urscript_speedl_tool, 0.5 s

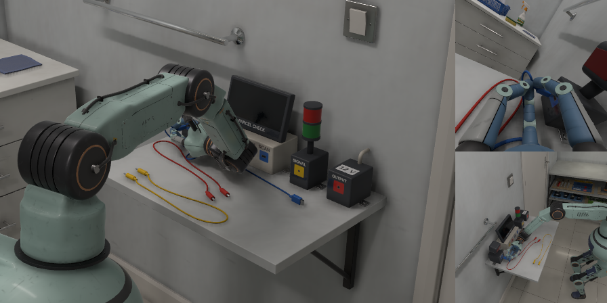R -132 837 1888, -67 8 74, 74 -1 67, 0, tips 0 -3 146, 9 7 146, -9 1 145. Base. Camera 1666, 0 43 90, 100 -1 0

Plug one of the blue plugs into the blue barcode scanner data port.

speedl(in_tool([-0.005, 0.006, -0.001, 0.00, 0.00, 0.00]), a=5)
rq_move(250)
set_thumb([0.000, 0.007, -0.004])
set_index([-0.008, -0.004, -0.006])
set_middle([0.008, -0.004, -0.004])
set_base([0.000, 0.000, 0.000])
